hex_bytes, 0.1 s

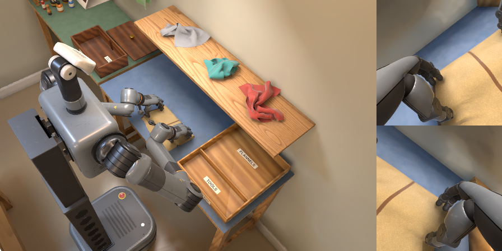R 19 1381 884, 4 100 9, 79 -8 61, 60, tips 17 9 124, 27 85 125, 6 85 125, -16 85 121. L -109 1383 1038, 11 99 0, -79 8 -61, 60, tips 17 -8 124, 27 -84 125, 6 -85 125, -16 -85 121. Base. Camera 2259, 4 82 57, 100 -5 0

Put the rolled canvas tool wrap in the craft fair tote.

7FD7FC820800800800607800800800800800800800800800800800800800804828800800800602800800800800800800800800800800800800800800800
